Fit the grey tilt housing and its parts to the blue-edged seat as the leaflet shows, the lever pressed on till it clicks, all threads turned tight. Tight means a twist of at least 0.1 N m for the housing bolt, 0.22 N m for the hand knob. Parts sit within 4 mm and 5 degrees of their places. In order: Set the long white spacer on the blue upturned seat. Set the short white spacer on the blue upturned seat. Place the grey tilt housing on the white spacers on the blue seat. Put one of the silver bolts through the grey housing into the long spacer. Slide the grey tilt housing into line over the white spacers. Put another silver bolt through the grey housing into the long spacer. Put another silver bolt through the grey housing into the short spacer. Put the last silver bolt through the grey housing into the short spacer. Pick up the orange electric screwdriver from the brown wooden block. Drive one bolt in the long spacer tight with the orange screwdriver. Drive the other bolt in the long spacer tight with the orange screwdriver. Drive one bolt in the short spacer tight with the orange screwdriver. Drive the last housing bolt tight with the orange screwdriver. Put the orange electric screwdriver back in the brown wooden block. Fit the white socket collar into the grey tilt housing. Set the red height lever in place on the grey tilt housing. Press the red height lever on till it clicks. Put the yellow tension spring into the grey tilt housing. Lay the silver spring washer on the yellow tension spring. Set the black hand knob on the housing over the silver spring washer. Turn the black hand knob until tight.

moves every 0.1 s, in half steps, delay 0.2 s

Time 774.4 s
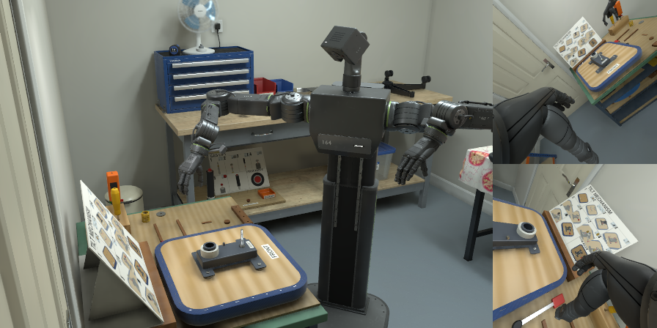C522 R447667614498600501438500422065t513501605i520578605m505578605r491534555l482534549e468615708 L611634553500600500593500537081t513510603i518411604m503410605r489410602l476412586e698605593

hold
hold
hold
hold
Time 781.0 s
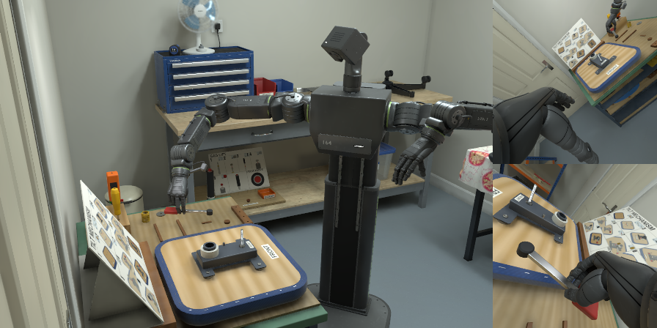C522 R439684613498600497479496402007t513528605i520548605m505548605r492535548l482534543e467618704 L610634553500600500593499537081t513510603i518411604m503410605r489410602l476412586e698605593

R565482453500576500500
R572506448500578500500
R577524442501576498500e484532399
R580538439501576498500
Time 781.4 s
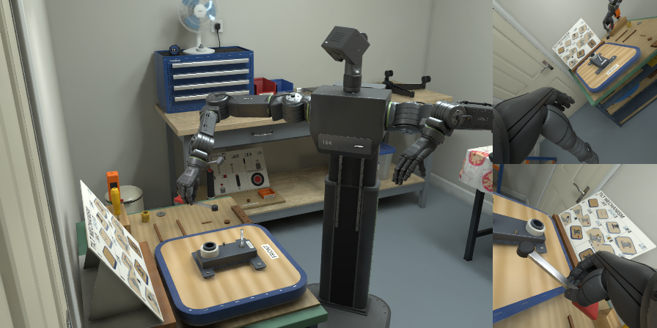C522 R449677606497600497441496419007t512528605i520548605m505548605r492535547l482535543e466620699 L610634553500600500593500537081t513510603i518411604m503410605r489410602l476412586e698605593

R577546442503568495500
R570554450503558495500e505536377
R553552465503544497500e508520404
R532542480502528500500e506504433
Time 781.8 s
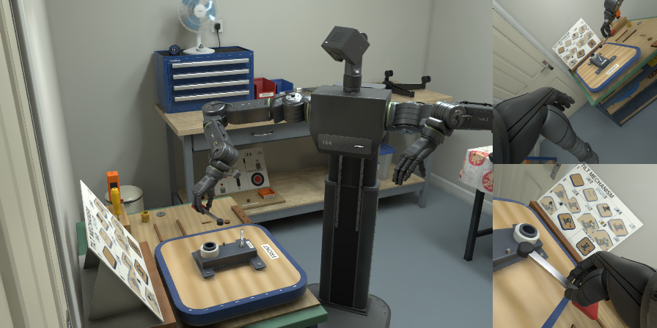C522 R461684597499600499414499449007t512528605i520548605m505548605r492535547l482535543e465626680 L610634553500600500593499537081t513510603i518411604m503410605r489410602l476412586e698605593

R515528492500514500500e505496460
Re502498483
hold
hold
